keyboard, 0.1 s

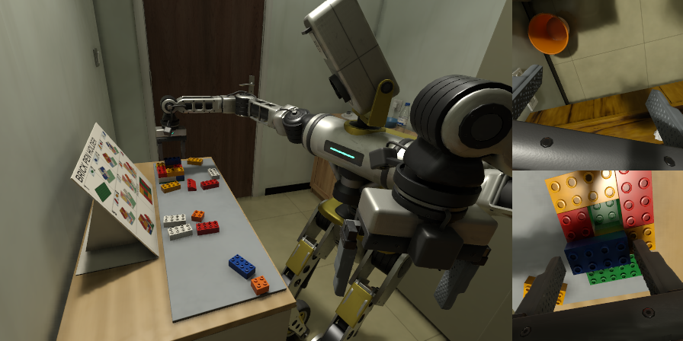R -310 448 1013, -1 100 0, -92 -1 -39, 72. L 177 256 228, 0 100 0, 100 0 -10, 110. Base. Camera 1331, 3 43 90, 100 -6 0

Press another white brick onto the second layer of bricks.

R> d6 r10 q1
